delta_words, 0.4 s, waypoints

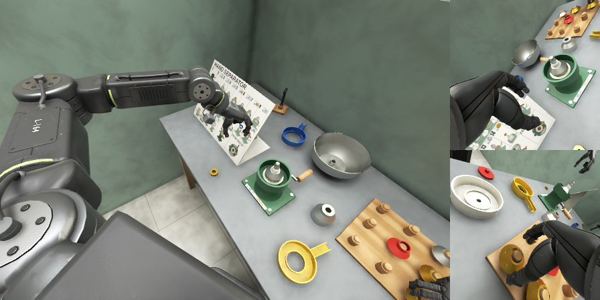R 517 589 -7, 0 100 0, -81 0 59, 69, tips 13 -2 104, 20 81 105, 5 80 105, -8 33 55, -18 33 50. L 35 415 413, 0 100 0, -98 0 -21, 46, tips 12 -10 105, 20 -68 105, 5 -69 105, -8 -34 55, -18 -33 50. Base. Head 28 50. Camera 1416, 0 77 64, 100 0 0

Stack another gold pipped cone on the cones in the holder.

R left 1 down 34 away 3 tipaway 0 open 1t500500500i500500500m500501500r500500500l500500500 L left 1t500500500i500500500l500500500 B500500500
